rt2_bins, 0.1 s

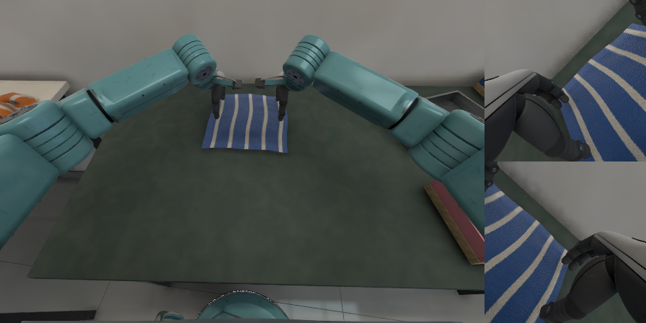R 669 -114 63, 0 0 -100, 100 -8 0, 69, tips 15 4 124, 21 89 125, 4 89 126. L 683 71 58, 0 0 -100, -100 8 0, 70, tips 15 -5 124, 21 -89 126, 4 -89 126. Base. Head 0 55. Camera 184 0 468, 58 0 -82, 0 -100 0

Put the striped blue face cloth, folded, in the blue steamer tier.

0 128 128 120 128 128 128 70 128 128 128 128 128 128 128 128 128 128 127 121 128 128 128 70 128 128 128 128 128 128 128 128 128 128 128 128 128 128
